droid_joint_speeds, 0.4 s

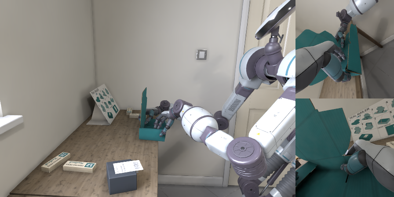R joints 38 22 17 86 81 -59 -5, 771 -376 815, 28 82 -50, 96 -18 24, 0, tips 23 46 153, 33 65 155, 8 62 151. L joints 77 26 -70 110 32 -52 -4, 676 -155 843, 47 -7 -88, -21 96 -19, 62, tips 21 -17 154, 30 -99 155, 6 -99 155. Torso joints 440. Base. Camera 794 1027 1333, -3 -97 -24, -100 3 1

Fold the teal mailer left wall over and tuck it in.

[0.00, 0.00, 0.00, 0.00, 0.00, 0.00, 0.00, 1.00, 0.005, -0.001, 0.001, 0.000, 0.000, 0.000, 0.000, 0.001, -0.001, 0.27, 0.05, -0.16, -0.19, 0.66, 0.13, -0.54, 0.49, 0.000, 0.000, 0.000, 0.000, 0.000, 0.000, 0.000, 0.000, 0.000, 0.000, 0.000, 0.000, 0.000]
